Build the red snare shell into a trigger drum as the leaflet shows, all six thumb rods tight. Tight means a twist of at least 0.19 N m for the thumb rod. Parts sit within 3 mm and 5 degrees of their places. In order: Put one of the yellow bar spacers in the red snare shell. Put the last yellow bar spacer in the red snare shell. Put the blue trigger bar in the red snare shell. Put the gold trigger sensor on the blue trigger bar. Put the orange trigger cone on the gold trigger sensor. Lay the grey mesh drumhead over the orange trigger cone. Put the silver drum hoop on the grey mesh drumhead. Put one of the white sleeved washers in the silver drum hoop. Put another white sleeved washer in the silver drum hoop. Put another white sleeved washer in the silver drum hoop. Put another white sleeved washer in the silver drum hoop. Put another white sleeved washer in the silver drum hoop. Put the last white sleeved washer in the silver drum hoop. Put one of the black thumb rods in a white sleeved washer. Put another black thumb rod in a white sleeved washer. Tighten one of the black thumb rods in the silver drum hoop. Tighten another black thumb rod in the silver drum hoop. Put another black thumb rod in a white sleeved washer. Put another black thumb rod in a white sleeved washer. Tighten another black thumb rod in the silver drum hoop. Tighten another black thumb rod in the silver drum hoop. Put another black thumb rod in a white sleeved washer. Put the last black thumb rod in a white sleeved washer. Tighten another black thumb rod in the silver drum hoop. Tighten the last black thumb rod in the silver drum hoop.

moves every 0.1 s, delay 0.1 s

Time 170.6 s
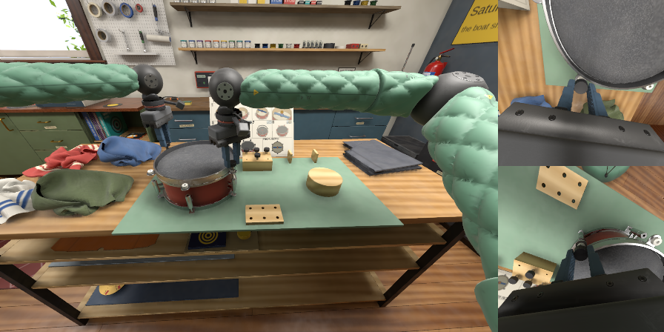C533 R487571362500600501417500444024e612519347 L422570398501600499478500402025e334514306 E501532

R501498498500558499500e495482495 L501498499501558500500e502510508
R501498498500557500500 L501498498500558500500
R501498498500558500500e495481494 L501498498500558500500e502509507
R501498498500558499500 L501498498500558500500
R501498498500557499500e494481494 L501498498500557499500e502508507
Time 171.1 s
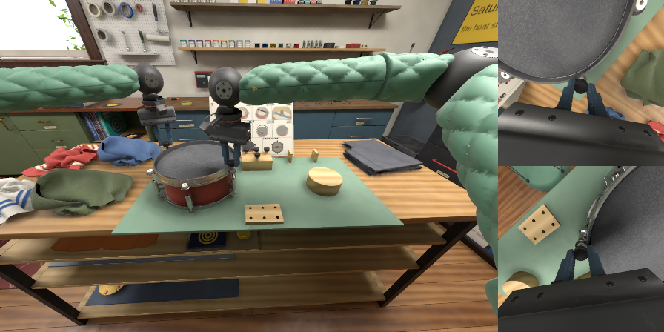C533 R487571362500600500410500544024e611508343 L421570398500600499405499470025e333519307 E501532

R501498498500558499500 L501498498500558499500
R501498498500558500500e493480493 L501498499500558500500e502509507
R501498498500558500500 L501498499500558500500
R501498499500557500500e491479492 L501498499500558500500e502508507
R500498499500558500500 L500498499500559500500
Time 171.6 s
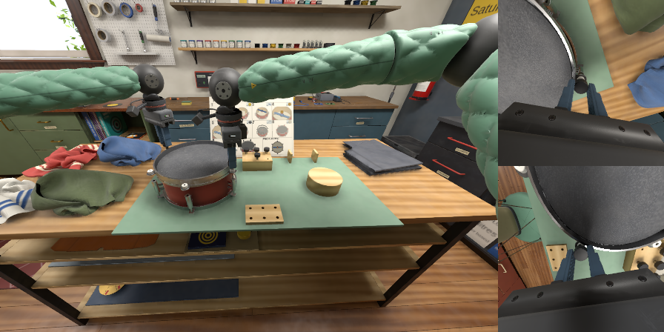C533 R487571362500600499491501600024e609496338 L422570398499600500425500566025e333523309 E501532

R500498499500557500500e489478491 L500498499500557500500e502507506
R500498499500557500500 L500498499500557500500
R500498499500558499500e486475488 L500498499500557500500e502508506
R500498499500557499500 L500498499500557500500
R500498499500558500500e483473486 L500498499500558500500e502507505
